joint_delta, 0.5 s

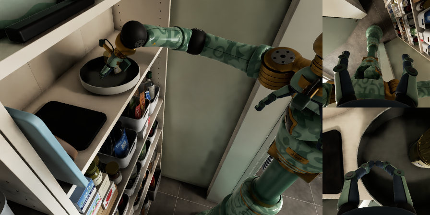R joints 69 81 -50 88 -121 84 -26, 402 -511 1498, 44 -41 -80, -84 -51 -19, 1, tips 0 -8 95, 0 3 94. L joints 138 11 -98 84 -44 97 -17, 301 -40 1633, 0 0 -100, 0 -100 0, 83, tips 0 50 96, 0 -49 97. Torso joints 794. Camera 590 -6 1859, -47 -55 -69, -78 62 3

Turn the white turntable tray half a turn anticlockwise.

R467507488486502442508508t500499501i500506502
